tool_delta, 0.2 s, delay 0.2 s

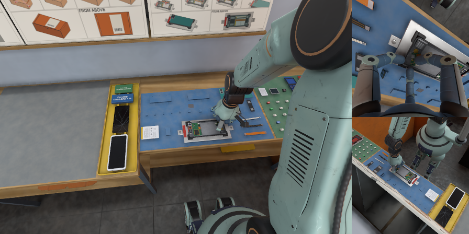R 200 638 367, 0 100 -1, -100 0 -8, 24, tips 0 -22 134, 16 9 133, -18 9 133. Base. Camera 1488, 0 85 53, 100 0 0

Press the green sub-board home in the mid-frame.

R497504483500500500496t500503499i499501500m502500500 B500500500
